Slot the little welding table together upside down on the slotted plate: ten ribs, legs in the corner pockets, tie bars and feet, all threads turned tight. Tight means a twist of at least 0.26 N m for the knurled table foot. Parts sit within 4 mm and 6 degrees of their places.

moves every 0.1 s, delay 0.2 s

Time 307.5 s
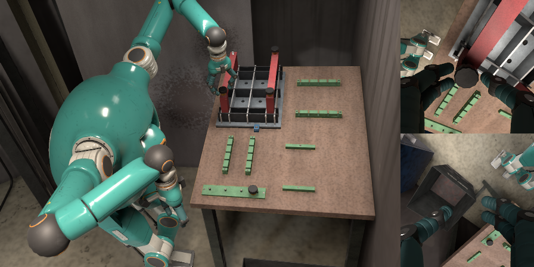C543 R446747437501600500449501586039t500471646i512527647m488527647e384695394 L483768596500600499591500541036t500527645i512474646m488474647e443698658

L500500500499444500500
L499500501500444500500
L499500501500445500500
L499500500499449500500
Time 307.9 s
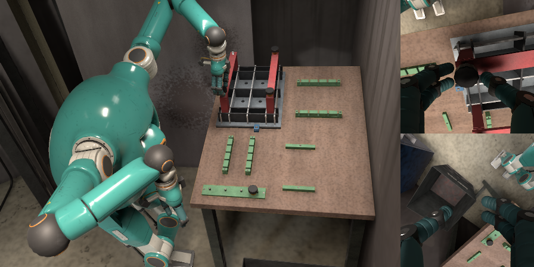C543 R446747437501600500449501586039t500471646i512527647m488527647e384695394 L483768596501600499530501595036t500527645i512474646m488474647e442699658

L500500500499468500500
L500500500500488500500
hold
Lt500496500i500504500m500504500
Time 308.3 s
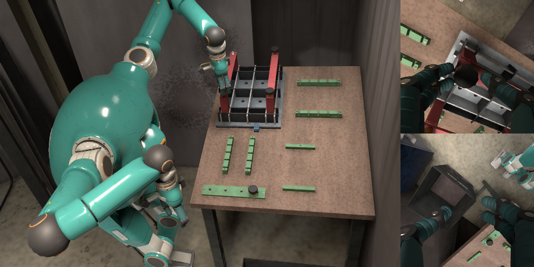C543 R446747437501600500449501586039t500471646i512527647m488527647e384695394 L483769596501600499473501596036t500527645i512474646m488474647e442699658

Lt500495500i500505500m500505500
Lm500505500
Lt500497499m500503499
Lt500486495i500511497m500511497
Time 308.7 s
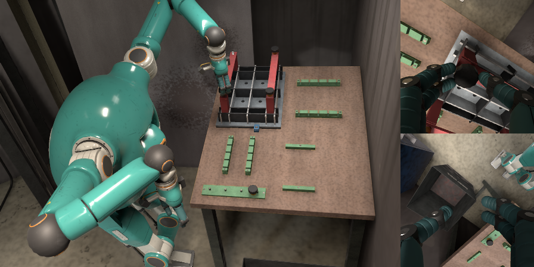C543 R446747437501600500449501586039t500471646i512527647m488527647e384695394 L483768596501600499471501596030t500524645i512477646m488477647e442699658

Lt500475489i500519493m500518493
Lt500474488i500520492m500520492
Lt500476490m500519493
Lt500478491i500518494m500518494
Lt500479491i500517494m500517494
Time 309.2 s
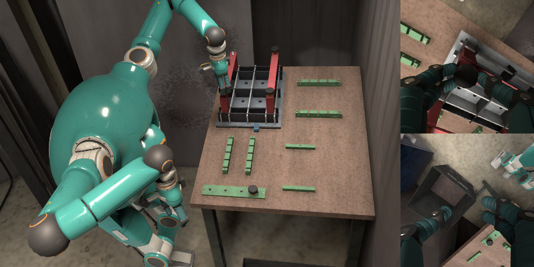C543 R446747437501600500449501586039t500471646i512527647m488527647e384695394 L483769596501600499471501596024t500521645i512479646m488480646e442699658

Lt500480492i500516495m500516495
L500500500500504500500t500481493i500515495m500515495
L500500500500523500500
L500500500500544500500t500482493m500514495
L501500500501554500500
L501500500501555500500t500483494i500514496
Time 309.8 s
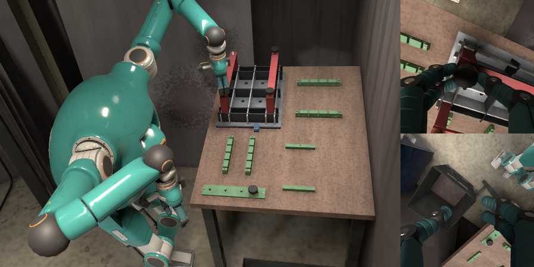C543 R446747437501600500449501586039t500471646i512527647m488527647e384695394 L483769596501600499495501600024t500521645i512479646m488480646e442699658

L500500499501556500500m500513496
L500500499500556500500
L500500499500556501500t500484494i500513496
L500500499501555500500t500485494i500512496m500512496
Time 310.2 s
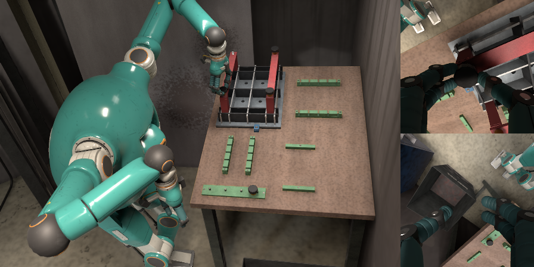C543 R446747437501600500449501586039t500471646i512527647m488527647e384695394 L483769596501600499571500571024t500521645i512479646m488480646e442699658

L500500499501556500500t500485495m500511497
L500500499500556500500t500486495i500511496
L500500500500556500500
L499500500500556500500m500510497
